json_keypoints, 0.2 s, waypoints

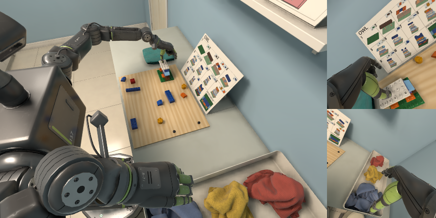R 370 -261 414, 0 0 -100, 100 0 0, 96, tips 15 -12 123, 21 106 124, 4 106 125, -13 107 122, -28 104 102. L 543 550 142, 13 -3 -99, -99 -9 -13, 50, tips 15 -2 125, 15 -91 126, 6 -44 74, -10 -40 66, -21 -39 60. Base. Camera 377 -349 820, 7 59 -80, 99 -16 -3
{"right": {"points": [370.3, -260.8, 534.1, 312.2, -260.7, 414.1, 428.2, -260.7, 414.0], "thumb": [14.9, -12.0, 123.1], "index": [21.1, 105.6, 124.2], "middle": [3.9, 106.3, 125.3], "ring": [-12.5, 106.7, 121.6], "little": [-28.2, 104.4, 102.2]}, "left": {"points": [527.4, 553.6, 260.4, 508.7, 546.8, 136.9, 578.1, 553.0, 146.1], "thumb": [15.0, -2.1, 124.5], "index": [15.3, -91.2, 125.8], "middle": [6.0, -43.6, 74.1], "ring": [-10.0, -40.3, 66.0], "little": [-21.2, -39.1, 59.7]}, "base": [0.0, 0.0, 0.000]}

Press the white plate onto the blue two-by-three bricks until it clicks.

{"right": {"points": [370.8, -260.8, 534.0, 312.6, -260.7, 414.1, 428.6, -260.7, 413.9]}, "left": {"points": [536.2, 549.1, 257.1, 522.3, 547.1, 132.8, 591.3, 553.4, 144.9], "thumb": [15.8, -2.7, 124.6], "index": [15.8, -90.7, 125.8], "middle": [6.0, -43.7, 73.8], "ring": [-10.0, -40.4, 66.0], "little": [-20.9, -39.0, 59.7]}, "base": [0.0, -0.1, 0.000]}
